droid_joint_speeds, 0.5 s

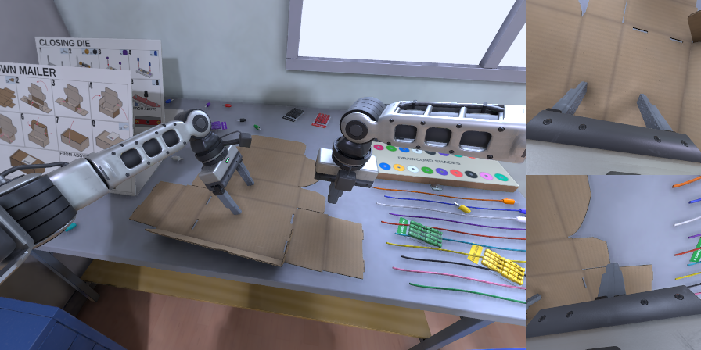R joints 88 33 -103 89 86 -73 66, 497 -141 52, 8 3 -100, -15 -99 -4, 0. L joints 63 22 -66 62 89 -79 -72, 526 72 18, -11 -46 -88, -97 23 0, 90. Torso joints 347. Base. Head 2 43. Camera 121 4 465, 73 3 -68, 4 -100 0

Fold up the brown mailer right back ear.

[-0.14, -0.10, -0.03, -0.21, -0.07, 0.06, 0.04, 1.00, 0.00, 0.00, 0.00, 0.00, 0.00, 0.00, 0.00, 0.18, 0.000, 0.000, 0.000, 0.000, 0.00, 0.00]
